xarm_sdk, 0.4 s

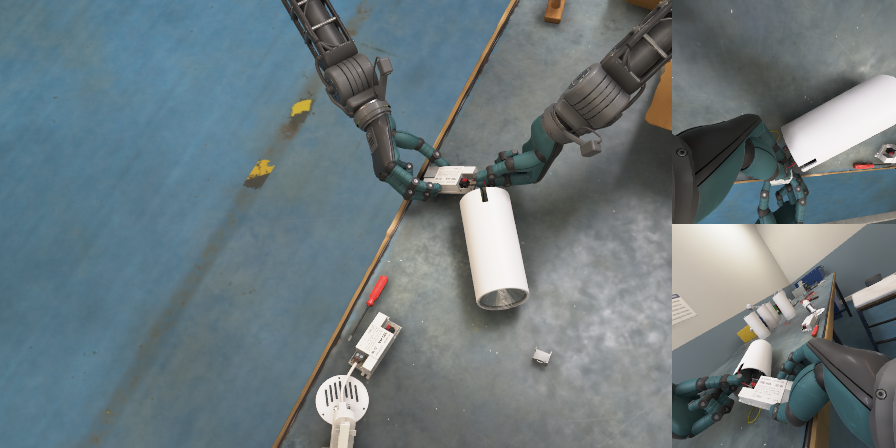R 466 209 32, -5 93 -35, 100 6 2, 34, tips 15 21 124, 24 70 125, 6 70 125, -10 44 56. L 465 289 70, 58 -78 -23, 14 -18 97, 0, tips 11 -42 125, 17 -50 125, 7 -44 68, -10 -41 60. Base. Camera 1242 498 1352, -42 -27 -87, -42 90 -8
right.set_servo_cartesian([465.8, 209.0, 32.3, 176.4, -69.3, 96.7])
right.set_gripper_position(298)
right.move_thumb(15.2, 21.3, 124.3)
right.move_index(23.8, 69.8, 125.1)
right.move_middle(6.5, 70.1, 125.0)
right.move_ring(-9.9, 43.5, 55.6)
left.set_servo_cartesian([464.8, 288.6, 69.9, 103.1, 0.1, 36.5])
left.set_gripper_position(0)
left.move_thumb(10.7, -42.0, 125.1)
left.move_index(17.4, -49.7, 125.1)
left.move_middle(6.6, -44.1, 67.7)
left.move_ring(-9.9, -40.9, 60.4)
base.move(0.0, 0.0, 0.0)

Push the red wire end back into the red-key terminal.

right.set_servo_cartesian([465.4, 208.9, 31.9, 176.6, -69.3, 96.6])
right.set_gripper_position(164)
right.move_thumb(19.2, 59.2, 110.4)
right.move_index(21.2, 48.9, 118.1)
right.move_middle(5.8, 52.4, 118.2)
left.set_servo_cartesian([466.4, 287.2, 70.0, 103.1, 0.1, 36.5])
left.move_thumb(15.3, -49.4, 123.4)
left.move_index(17.8, -45.3, 124.1)
left.move_middle(6.6, -43.9, 67.1)
left.move_ring(-9.9, -40.9, 60.5)
base.move(0.0, -0.1, 0.0)
